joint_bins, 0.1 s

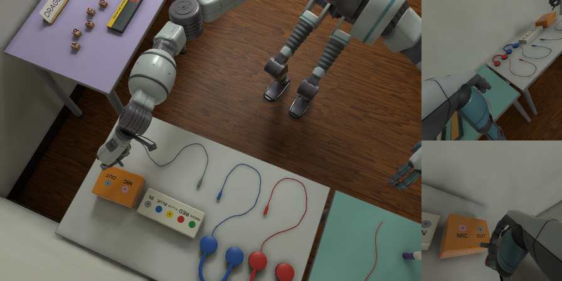R joints 125 22 -78 45 49 -70 41, 1099 -265 898, 2 -14 -99, 96 -29 6, 0, tips 25 43 133, 29 68 136, 9 56 78. L joints 30 68 46 123 77 -99 16, 532 553 1002, 0 0 -100, -100 0 0, 119, tips 21 13 152, 30 -130 154, 6 -130 154. Torso joints 270. Base. Camera 1168 222 2106, -26 -20 -94, -61 79 0

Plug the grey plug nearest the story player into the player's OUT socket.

128 126 126 124 127 135 108 0 128 128 128 128 128 128 128 128 128 128 128 128 128 128 128 128 255 128 128 128 128 128 128 128 128 128 128 128 128 128
